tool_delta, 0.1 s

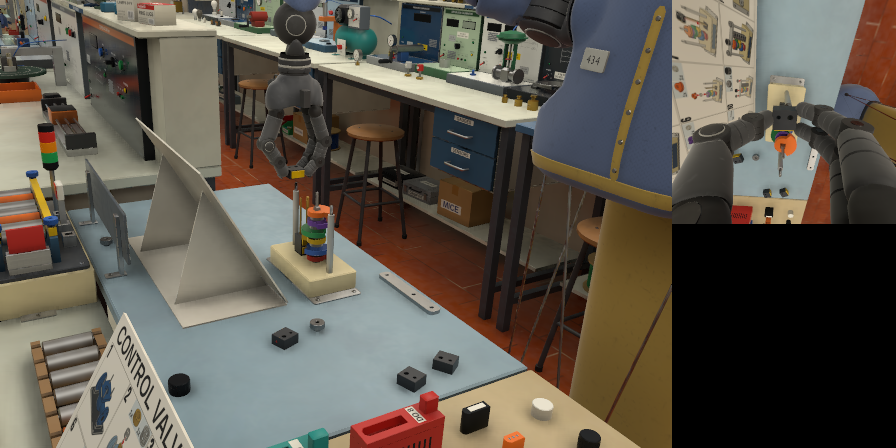R -70 359 1210, 0 100 1, 85 0 53, 26, tips 0 -24 176, 15 24 178, -15 25 178. Base. Camera 567, 1 37 93, 100 -3 0

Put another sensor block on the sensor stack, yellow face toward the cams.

R470504509500499504485t500518493i500485495m500486495 B500500500
